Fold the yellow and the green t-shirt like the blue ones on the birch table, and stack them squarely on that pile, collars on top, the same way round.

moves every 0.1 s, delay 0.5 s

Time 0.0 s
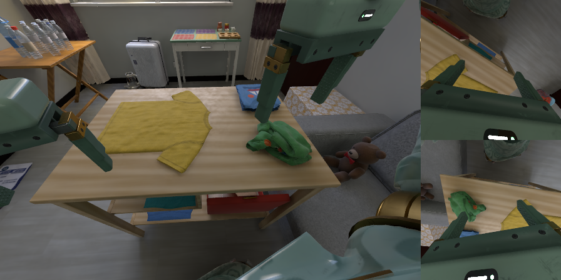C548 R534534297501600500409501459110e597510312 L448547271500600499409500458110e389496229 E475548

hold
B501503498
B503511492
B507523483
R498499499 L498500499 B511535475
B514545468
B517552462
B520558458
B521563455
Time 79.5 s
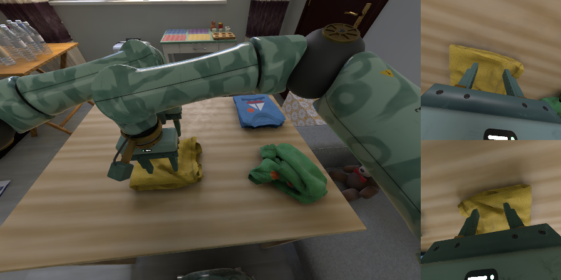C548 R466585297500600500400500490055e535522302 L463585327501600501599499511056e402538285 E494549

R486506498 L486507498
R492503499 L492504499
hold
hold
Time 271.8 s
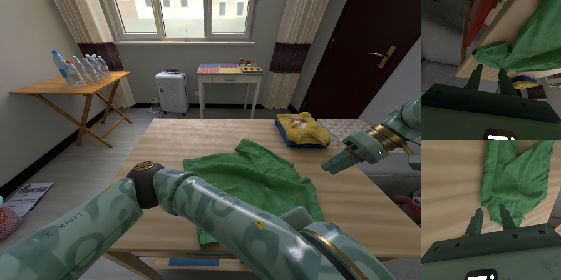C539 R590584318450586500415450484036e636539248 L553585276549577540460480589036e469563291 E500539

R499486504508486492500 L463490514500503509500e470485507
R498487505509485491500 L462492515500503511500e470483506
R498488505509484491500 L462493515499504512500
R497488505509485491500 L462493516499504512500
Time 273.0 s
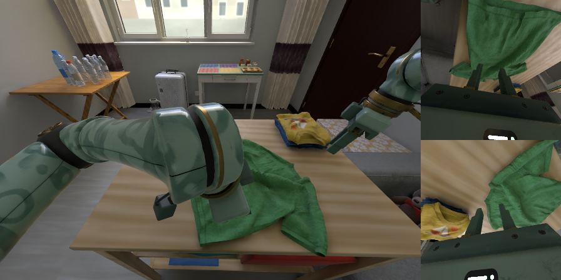C539 R588568325482598511434497425036e631533257 L512570292529590534476473593036e434544300 E500539

R491495506507487493500 L468498515500502508500e478497493
R490496506507488493500 L470498515500502508500
R489498505507489493500 L472499515500502508500
R489498505506489494500 L473499513500502507500
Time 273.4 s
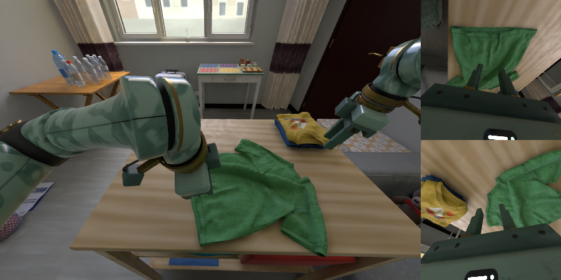C539 R585565327490597520452513413036e630532259 L496569299518593532486471595036e422542298 E500539

R489498505506489495500 L474499512500502506500
R489498505506490495500 L477499512500502505500
R489499504505491495500 L479499511500502505500
R492500503503494496500 L484499508500501504500
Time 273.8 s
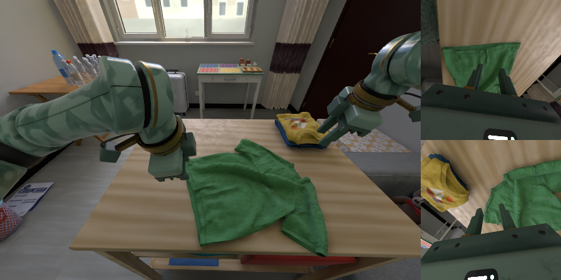C539 R581563330497595530473529408036e628531262 L482568306508595530493471595036e410540294 E500539

R496500501502497498500
hold
R500499499 L500500499
hold
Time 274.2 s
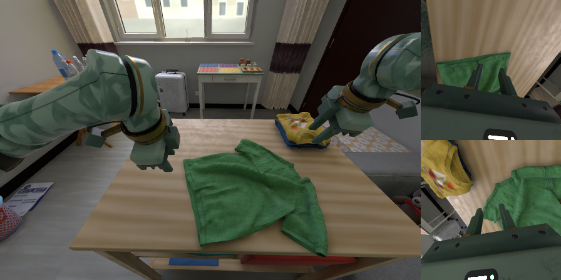C539 R577562332499593537487537408036e627532264 L473568311502595530498470595036e405539291 E500539

R497499497499500500500 L500500501
R491499492 L501500504499499500500
R486500487498499500500 L501501507498499500500
R484500485498498499500 L501501508498498500500
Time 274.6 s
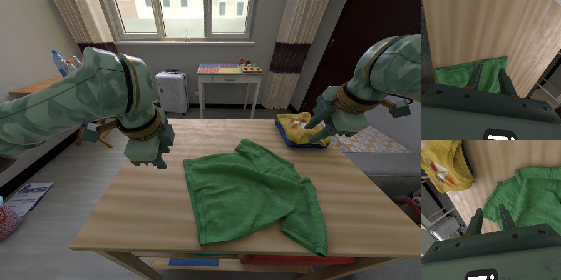C539 R575563333500592539492539408036e626532265 L470568312500596530499470596036e403539290 E500539

R483500485497498499500 L501502508498498500500
R481500484497498499500 L501502508498498499500
R479500483497498500500 L501503509497498499500
R478500482496498500500 L501503510497497500500
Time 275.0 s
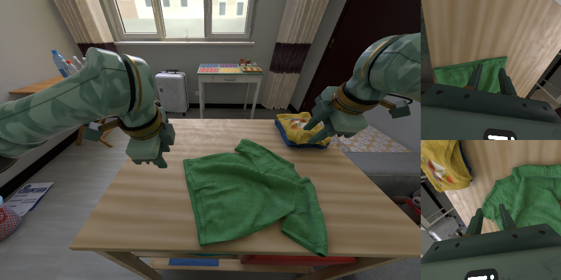C539 R572563330500593538493538408036e626531266 L470568314500596528498472596036e403539290 E500539

R478501481496498499500 L502503510497497500500
R476502481496497499500 L502503510498497499500
R475502480496497499500 L502504511497497499500
R474502480496497499500 L502505511497497500500
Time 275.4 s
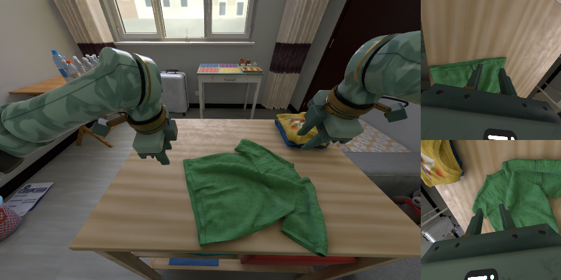C539 R565563325500594535496535406036e624529268 L471569317500597525495475597036e404540291 E500539

R474502479496497500500 L503506511497497500500
R472503479496497500500 L503506511497496499500
R472504479495497499500 L503506511496496499500
R471504479495497499500 L502506511496496499500
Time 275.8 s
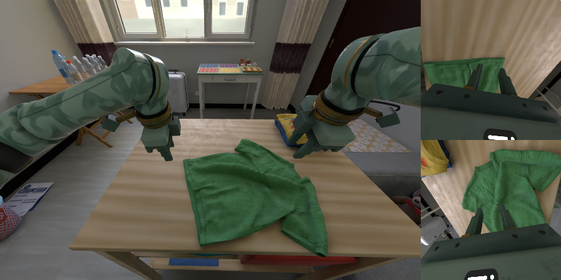C539 R554564316500596529500529404036e619525273 L472571322499598520491480598036e407541292 E500539

R471504479495497499500 L503507511496497499500
R470504480496497499500 L503508510497496499500e510509503
R470505480495497500500 L503508510497496500500
R470506480495497500500 L503509510496496500500
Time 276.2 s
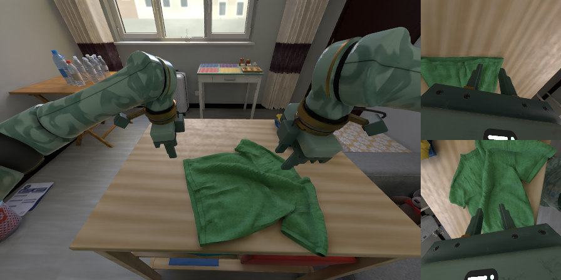C539 R544565309500597524503524403036e614522277 L473573327499599515486485598036e410543293 E500539

R471507481495496500500 L504509509496496499500
R471508482496495500500 L504509508496496499500
R471510483496495500500 L503508507497496499500
R472511484496496500500 L503508507497496500500
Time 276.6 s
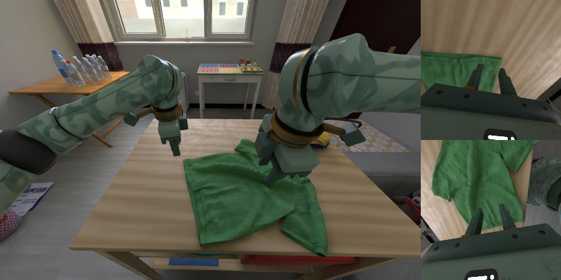C539 R531567299500599516509516402036e602517285 L474577332499600509480491598036e415546295 E500539

R474512485496496500500 L503509506497497500500
R475514486496496500500 L504510506
R477515487496496500500 L504510505
R479516488496496500500 L503510505
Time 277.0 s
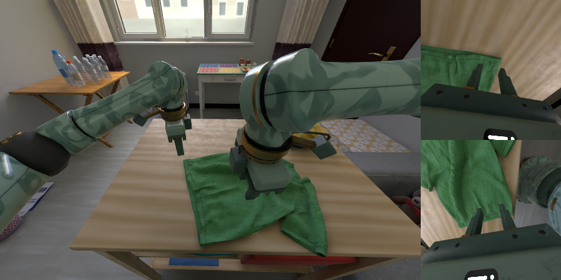C539 R520570293500599511514511402036e593516290 L475581335500600503475497597036e418547296 E500539

R481517489497496501500 L503509504
R484519491497497501500 L504509503
R488520493 L504509503
R492520494499499500500 L503508503
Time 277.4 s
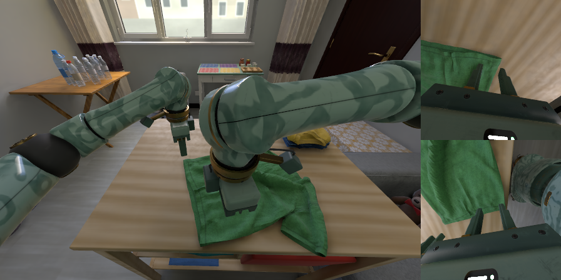C539 R509576287501600505520505402036e581517295 L477585338500600499472501596036e421549297 E500539

R494519495 L502508502
R495518496e493516503 L502508501
R497514498e495514502 L502506500
R499507499e498508501 L502502500
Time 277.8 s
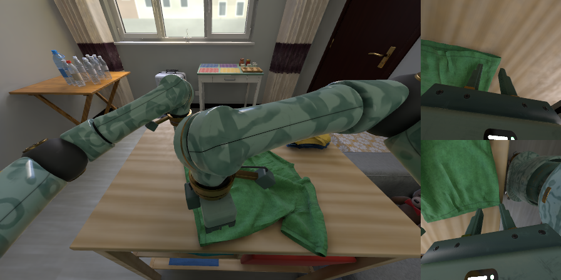C539 R501585283500600500524500403036e571524298 L479590340500600500472500596036e424553297 E500539

hold
hold
hold
R500501500 L500500500
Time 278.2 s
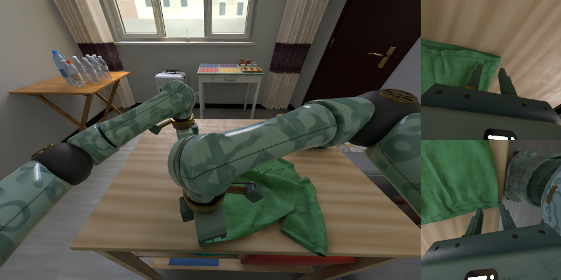C539 R499592281500600500525500403036e568531300 L479593341500600500472500596036e426555297 E500539

R501503500 L500502500
R502505500 L501505499e502508499
R502507500 L501508499
R502509501 L501510500
R502511501 L501510500
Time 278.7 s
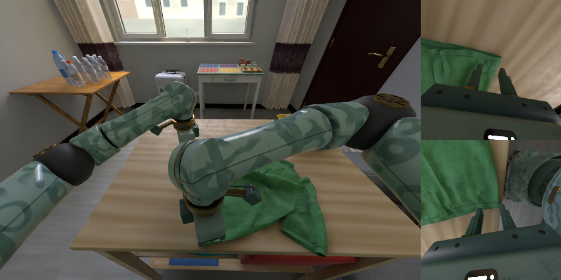C539 R499593281500600500525500403036e568531300 L480593341500600500472500596036e426556297 E500539

R502512501 L501511500
R502513500 L501512500
R501513500 L501513500
R501512499 L501512499
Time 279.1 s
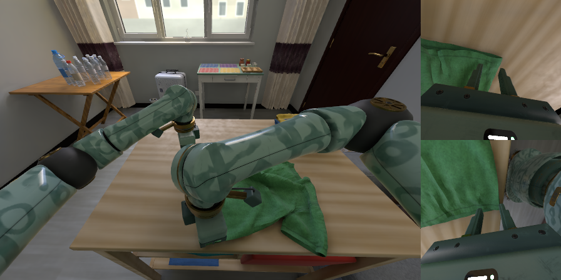C539 R500595281500600500525500403036e568533300 L480596341500600500472500596036e426558297 E500539

R500510499 L501510499
R500508499 L500508499
R500506500 L500506500
R500504500 L500504500
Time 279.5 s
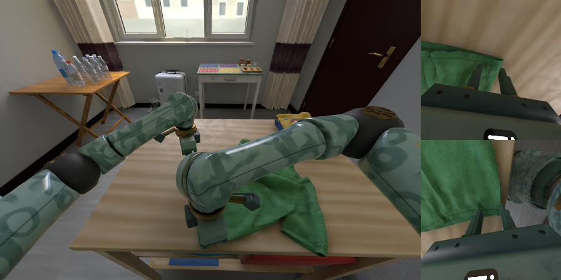C539 R500602282500600500525500403036e569538300 L480602342500600500472500596036e427562296 E500539

R500502500
hold
hold
R500502500500500500497 L500502500500500500497
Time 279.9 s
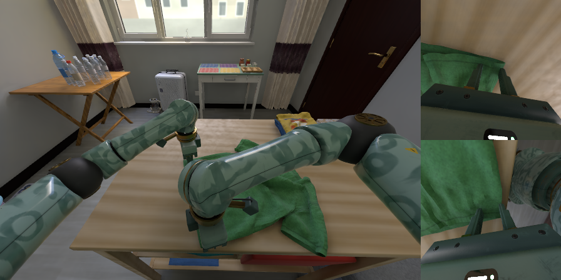C539 R500605282500600500525500403036e569540300 L480605342500600500472500596036e428564295 E500539

hold
R500501500500500500497 L500502500500500500497
hold
R501502499500500500497 L500502499501500500497
hold
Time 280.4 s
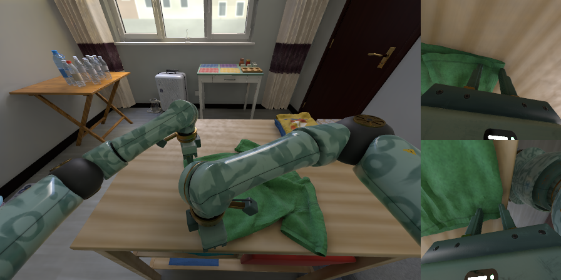C539 R500605282500600500525500403036e569541301 L481605342500600500472500596036e428565295 E500539

R501501499500500499497 L499502500500500500497
hold
R500502500500500500497 L499502500500500500497
hold
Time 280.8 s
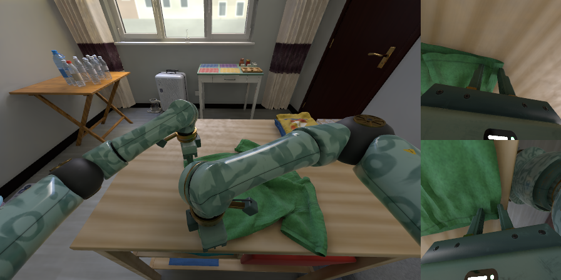C539 R500605282500600500525500403030e569541300 L481605342500600499472501596031e428565295 E500539

R500501500499500500497 L500502500500500501497
hold
R500502499500500500497 L500502500500500500497
hold
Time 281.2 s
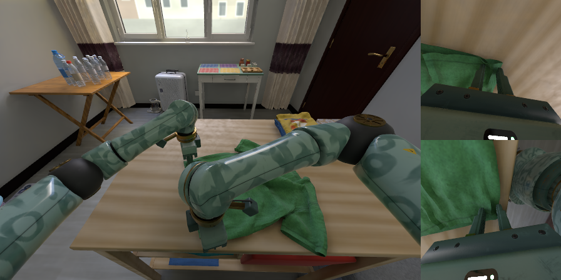C539 R500605282500600501525500403025e569541300 L481605342501600500472501596026e428565295 E500539

R501501499500500500497 L499502500501500500497
hold
R500502499499500499497 L499502500500499501497
hold
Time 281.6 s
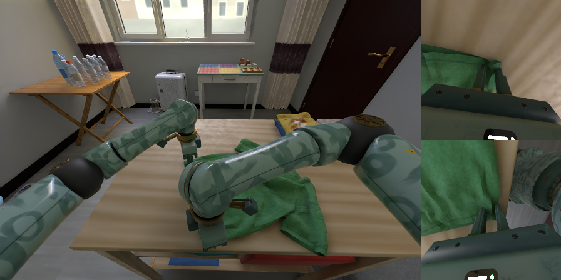C539 R500605282500600500525500403017e569541300 L481605342500600500472500596018e428565295 E500539

R500501500500500500497 L499502500500500500497
hold
R500502499500500500497 L499502500500500500497
hold
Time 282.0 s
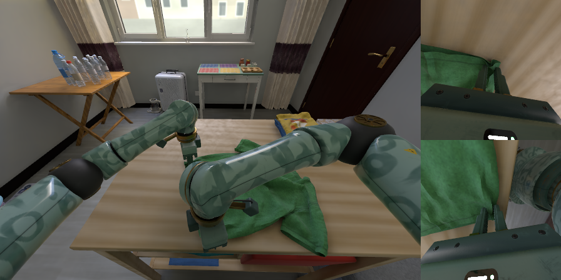C539 R500605282500600500525501403013e569541300 L481605342500600500472500596014e428565295 E500539

R501502499499500500497 L499502500500500501497
hold
hold
R500502499500500499500
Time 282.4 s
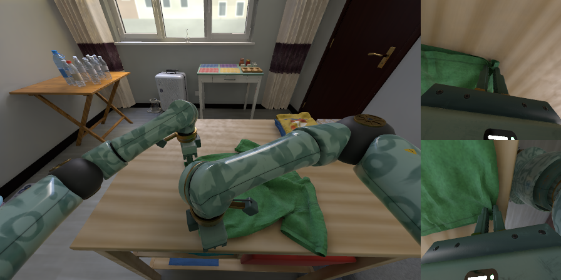C539 R500605282500600500525501403006e569541300 L481605342501600500472500596009e427565295 E500539

hold
R500502499500500500507
hold
hold
